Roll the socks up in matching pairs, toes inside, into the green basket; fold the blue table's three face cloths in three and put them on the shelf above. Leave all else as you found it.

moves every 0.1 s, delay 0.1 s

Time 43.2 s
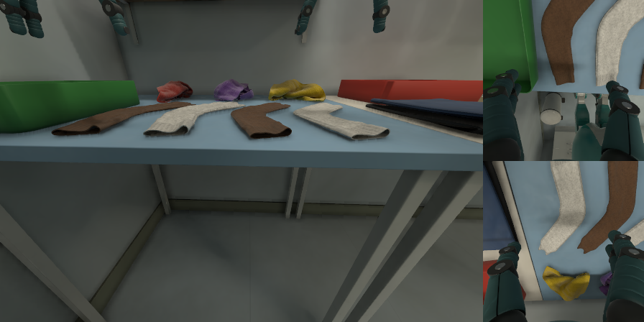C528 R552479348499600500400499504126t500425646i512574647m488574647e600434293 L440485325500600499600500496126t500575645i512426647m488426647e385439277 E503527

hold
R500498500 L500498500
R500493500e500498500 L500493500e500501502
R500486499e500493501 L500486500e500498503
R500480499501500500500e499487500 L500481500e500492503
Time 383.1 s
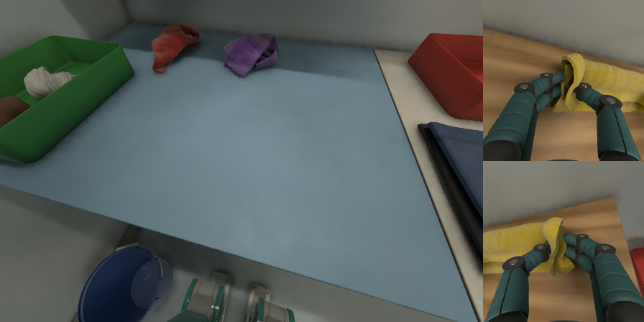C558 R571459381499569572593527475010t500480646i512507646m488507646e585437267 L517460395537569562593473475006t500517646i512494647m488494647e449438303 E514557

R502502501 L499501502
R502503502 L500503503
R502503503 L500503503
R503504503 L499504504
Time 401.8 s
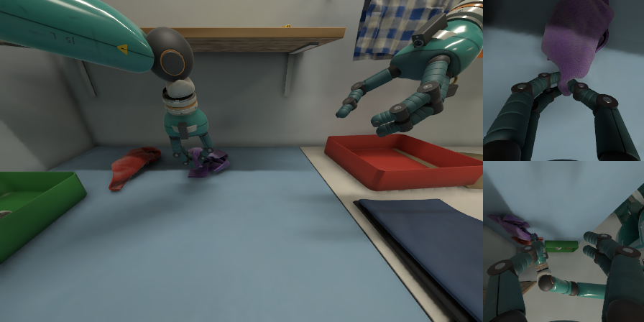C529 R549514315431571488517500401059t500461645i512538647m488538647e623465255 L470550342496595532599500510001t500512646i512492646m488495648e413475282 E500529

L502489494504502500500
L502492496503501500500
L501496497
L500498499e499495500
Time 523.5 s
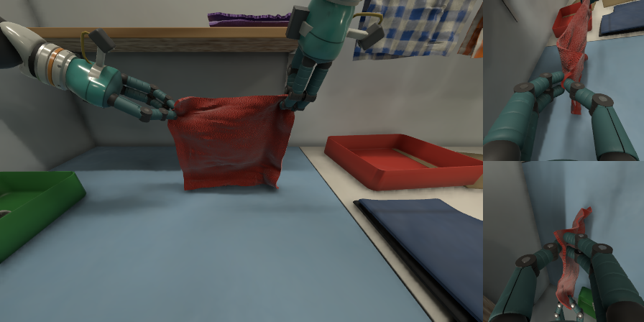C529 R524512331488586549499550413000t500493647i512508648m488506647e560407262 L463520334580548535520533408000t500507646i512493647m488495647e375484252 E500529

R500514477497500500500e511504503 L500513480
R500515477497500500500e516506505 L500514480
R500514479497500500500e517509507 L499513481e494507487
R500519479496500500500e518514510 L500517481498501500500e495513488
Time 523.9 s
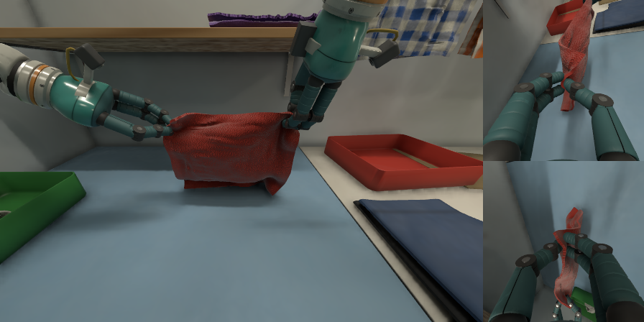C529 R524519320488588545499545411000t500493647i512508648m488506647e566410264 L463526324580548535520534408000t500507646i512493647m488495647e371486245 E500529

R500518480496500500500e518515510 L500516483498501500500e496510489
R500518481496500500500e517518511 L500517484498501500500
R500519482496500500500e516519511 L500518484497501501500
R500520482496500500500e515520511 L500519483496502501500
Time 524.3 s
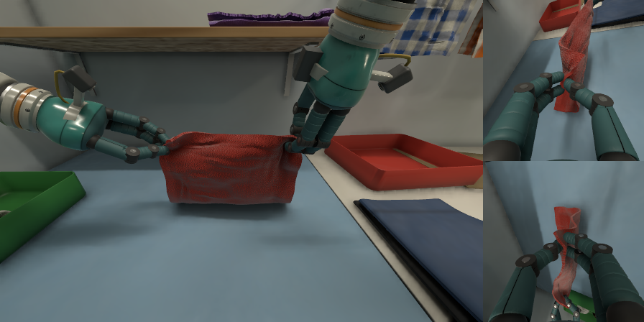C529 R524527311488591540499540408000t500493647i512508648m488506647e574417268 L462533317581550532519531407000t500507646i512493647m488495647e369489241 E500529

R500519482495500500500e514521511 L500520482495502500500
R500520482494500500500e513521511 L500521482495502500500
R500519484493500501500e511520509 L500520482494502501500
R499517485492500501500e511520508 L499518483494502501500
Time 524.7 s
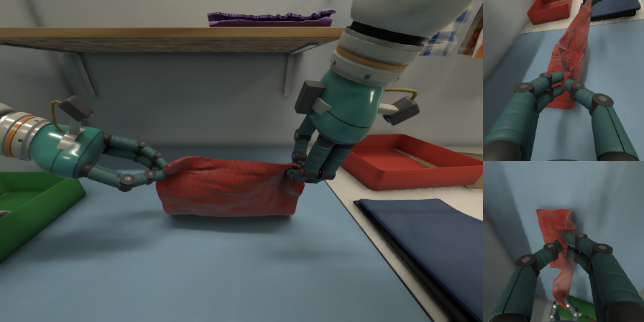C529 R524535304488593534499534406000t500493647i512508648m488507647e578424272 L462541310581552527516525404000t500507646i512493647m488495647e369491239 E500529

R500518485491500500500e509521508 L499519482492502501500
R500519486490500500500e504518508 L500520482491503500500
R500515489490500500500 L500517484491503500500
R500515490490500500500 L500518485491502500500
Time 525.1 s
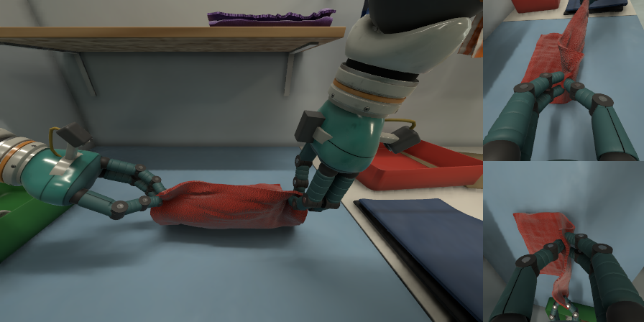C529 R523543297487597519499519402000t500494647i512508648m488507648e581433276 L462550301582555517512513402000t500507646i512493647m488495647e369494237 E500529

R500510492492500500500 L500512490493502501500
R500507495494500500500 L500508493495502501500
R500503498 L500504496
hold
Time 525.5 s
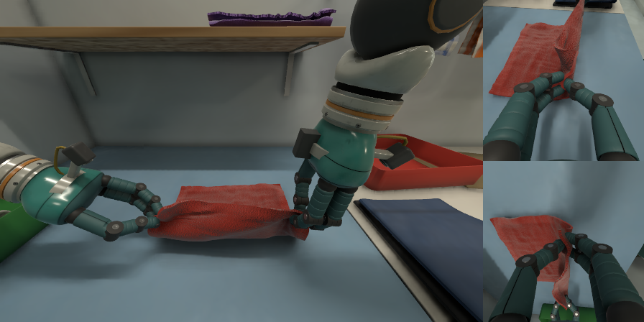C529 R523548294487599509499509400000t500494647i512508648m488507648e581436277 L462555296581557509509503400000t500507646i512493647m488495647e369495237 E500529

hold
R500500500
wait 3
R500502502498500500500 L500501501498500500500
R500504505496500500500 L500502502496500499500
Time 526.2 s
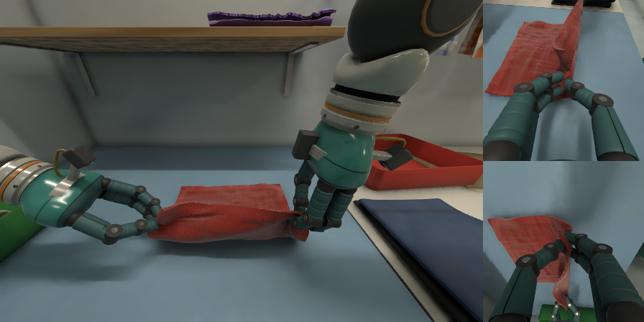C529 R523548294487599508499508400000t500494647i512508648m488507648e581437277 L462555296581558509509503400000t500507646i512493647m488495647e369495238 E500529

R500506509493499500500 L500503503494500499500
R500508512490499500500 L500503504492501499500
R500509513489499500500 L500504504491501499500
R500510513489499499500 L500504504491500499500
